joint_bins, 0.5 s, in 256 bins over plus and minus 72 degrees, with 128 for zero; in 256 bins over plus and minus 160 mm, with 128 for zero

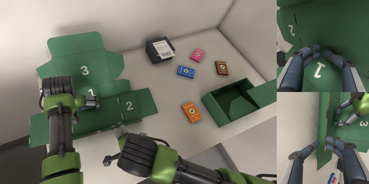R joints -56 -7 102 -4 -91 41, 376 82 79, 69 18 -70, 68 17 72, 17, tips 0 -18 146, 12 16 147, -12 16 147. L joints 0 8 79 -9 -80 -89, 532 167 20, 10 -52 -85, 7 86 -51, 8, tips 0 10 143, 12 -15 147, -12 -15 147. Torso joints 707. Base. Camera 245 84 636, 44 -19 -88, -28 -96 6

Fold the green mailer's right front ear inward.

133 128 130 139 109 114 33 128 129 127 128 128 128 128 128 128 128 128 128 128 128 128 93 128 128 128 128 128 128 128 128 128 128 128 128 128
